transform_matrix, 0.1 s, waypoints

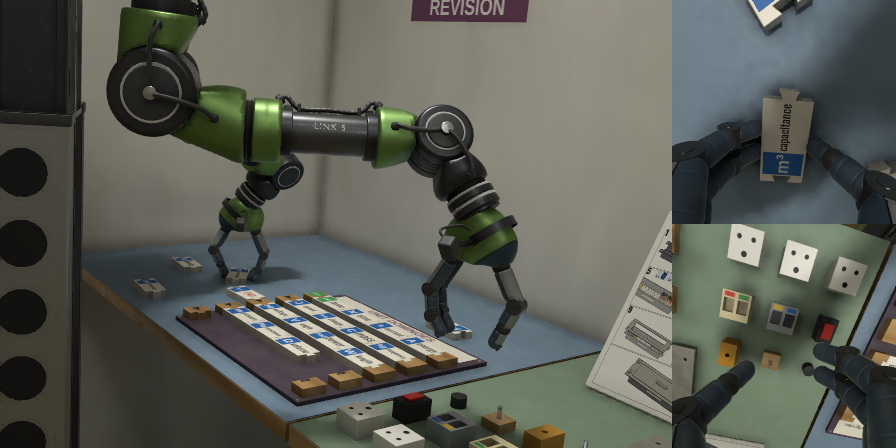R 430 -311 134, -1 0 -100, -68 73 1, 52, tips 0 -35 146, 12 34 147, -12 34 147. L 224 400 10, 0 1 -100, -97 23 0, 37, tips 0 28 145, 12 -27 146, -12 -26 146. Base. Camera 35 -1212 449, 23 95 -20, 97 -22 7
right matrix: -0.730 -0.684 -0.006 0.430 -0.684 0.730 0.004 -0.311 0.002 0.007 -1.000 0.134; gripper: 0.052; thumb: 0.000 -0.035 0.146; index: 0.012 0.034 0.147; middle: -0.012 0.034 0.147
left matrix: -0.227 -0.974 -0.002 0.224 -0.974 0.227 0.005 0.400 -0.004 0.003 -1.000 0.010; gripper: 0.037; thumb: 0.000 0.028 0.145; index: 0.012 -0.027 0.146; middle: -0.012 -0.026 0.146
base: 0.000 0.000 0.000

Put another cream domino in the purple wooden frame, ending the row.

right matrix: -0.726 -0.688 -0.006 0.429 -0.688 0.726 0.004 -0.312 0.001 0.007 -1.000 0.134
left matrix: -0.236 -0.972 0.001 0.224 -0.972 0.236 -0.004 0.398 0.003 -0.002 -1.000 0.018; gripper: 0.020; thumb: 0.000 0.007 0.137; index: 0.012 -0.013 0.142; middle: -0.012 -0.011 0.142
